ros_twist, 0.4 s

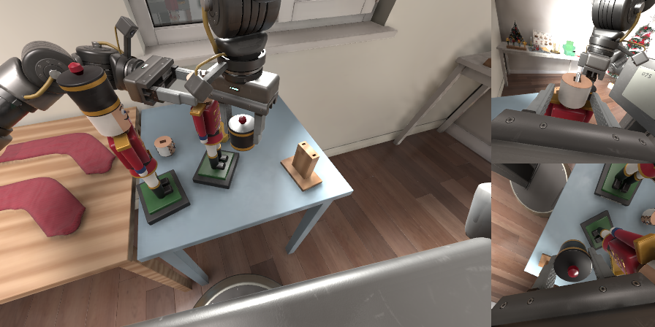R 411 -68 215, 0 0 -100, 63 78 0, 56. L 499 8 268, -40 -91 -11, -92 40 0, 68. Base. Camera 125 -15 475, 61 -13 -78, -20 -98 0

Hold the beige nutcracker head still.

right_twist: {linear: {x: 0.041, y: 0.035, z: 0.216}, angular: {x: 0.00, y: 0.00, z: 0.45}}
right_gripper: {position: 0.046}
left_twist: {linear: {x: -0.013, y: -0.032, z: -0.004}, angular: {x: 0.00, y: 0.00, z: 0.02}}
left_gripper: {position: 0.047}
cmd_vel: {linear: {x: 0.000, y: 0.000}, angular: {z: 0.000}}
